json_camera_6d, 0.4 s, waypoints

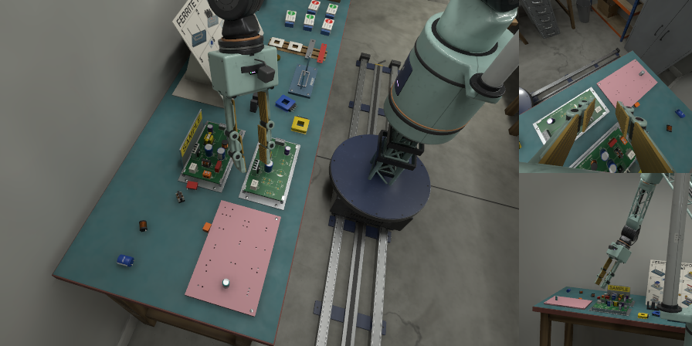R -17 -38 780, 8 87 49, -86 31 -41, 53. Base. Camera 772, 7 -55 -84
{"arm": {"position": [-0.017, -0.038, 0.780], "rotation": [0.509, 0.392, -0.766, -0.857, 0.310, -0.411], "gripper": 0.053}, "base": [0.000, 0.000, 0.000]}

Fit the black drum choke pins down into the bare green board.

{"arm": {"position": [-0.078, 0.000, 0.752], "rotation": [0.821, 0.175, -0.543, -0.540, 0.548, -0.639], "gripper": 0.053}, "base": [0.000, 0.000, 0.000]}
